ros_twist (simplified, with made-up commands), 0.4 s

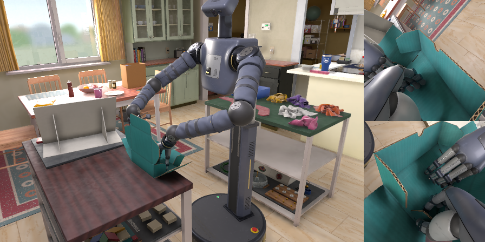R 539 -50 849, 29 -15 -95, -30 93 -23, 21, tips 19 46 123, 21 59 123, 4 105 125, -12 106 121, -27 99 105. L 466 85 837, 15 0 -99, -6 100 -1, 77, tips 12 0 124, 20 -93 125, 4 -92 125, -12 -93 121, -27 -94 107. Base. Camera 901 1135 1468, -44 -83 -34, -88 47 -2

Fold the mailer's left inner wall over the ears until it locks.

right_twist: {linear: {x: -0.001, y: 0.001, z: -0.001}, angular: {x: -0.01, y: 0.00, z: -0.02}}
right_gripper: {position: 0.006}
right_thumb: {thumb_x: 0.000, thumb_y: 0.000, thumb_z: 0.000}
right_index: {index_x: 0.000, index_y: 0.000, index_z: 0.000}
right_middle: {middle_x: 0.000, middle_y: 0.000, middle_z: 0.000}
right_ring: {ring_x: 0.000, ring_y: 0.000, ring_z: 0.000}
right_little: {little_x: 0.000, little_y: 0.000, little_z: 0.000}
left_twist: {linear: {x: -0.008, y: 0.002, z: 0.082}, angular: {x: -0.07, y: -0.04, z: 0.24}}
left_gripper: {position: 0.084}
left_thumb: {thumb_x: 0.000, thumb_y: 0.009, thumb_z: -0.002}
left_index: {index_x: 0.001, index_y: -0.009, index_z: -0.001}
left_middle: {middle_x: 0.000, middle_y: -0.008, middle_z: -0.002}
left_ring: {ring_x: 0.000, ring_y: -0.010, ring_z: 0.000}
left_little: {little_x: 0.000, little_y: -0.007, little_z: -0.003}
cmd_vel: {linear: {x: 0.000, y: 0.000}, angular: {z: 0.000}}
